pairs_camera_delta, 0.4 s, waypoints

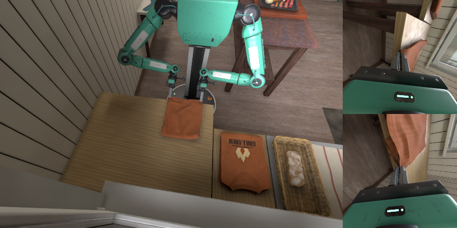R -9 -141 1310, -13 99 0, -9 -1 -100, 4. L 229 -107 1289, -13 99 0, -10 -1 -99, 3. Base. Camera 1871, -1 -51 -86

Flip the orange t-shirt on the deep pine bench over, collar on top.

R: position x=+1 y=-3 z=+2 grip=-4 | L: position x=+1 y=-4 z=+2 rotation rx=+0.1 ry=+0.0 rz=+0.0 grip=+2 | base forward=+0 left=+0 turn_left=+0.0
